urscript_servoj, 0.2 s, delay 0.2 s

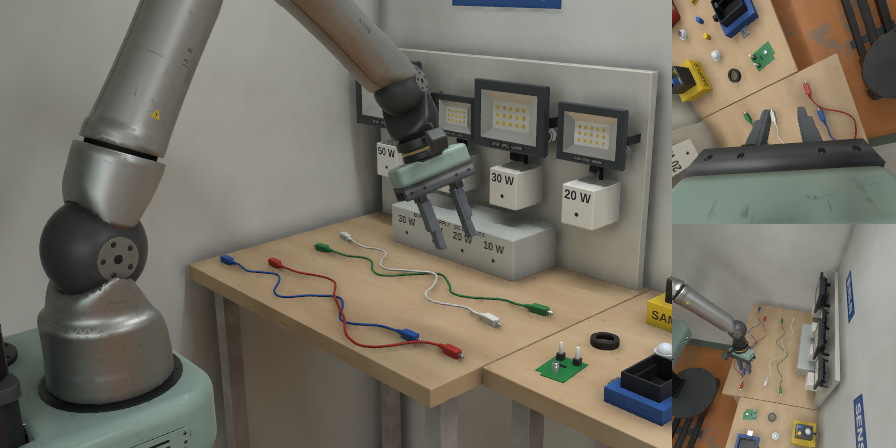R joints -5 24 -3 109 -28 42 132, 552 -53 174, 15 -33 -93, -92 30 -25, 38. Torso joints 516. Base. Camera -291 -888 573, 57 76 -30, 79 -61 -4
servoj([-0.0799, 0.4181, -0.0480, 1.8972, -0.4832, 0.7416, 2.3074])
rq_move(167)
set_torso([0.516])
set_base([0.000, 0.000, 0.0000])

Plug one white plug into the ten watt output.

servoj([-0.2850, 0.7337, -0.1179, 1.6467, -0.7226, 0.9513, 2.3440])
set_base([0.000, 0.000, -0.0001])
